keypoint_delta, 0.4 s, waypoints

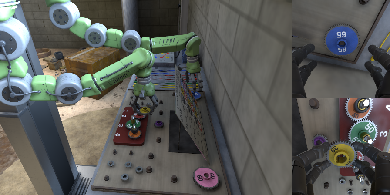R -25 547 770, 0 100 0, -100 0 9, 39, tips 19 -27 146, 18 28 146, -18 29 146, -18 -27 146. L 254 557 1022, 14 99 2, -14 0 99, 99, tips 19 58 147, 18 -57 147, -18 -57 147, -18 57 147. Base. Camera 656, -2 53 85, 100 4 0

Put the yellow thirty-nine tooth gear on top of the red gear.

R475493546478500530522500471t498527489i503460481m503459482r503540482 L500500500499500504501500495t500500500i500500500m500500500r500500500
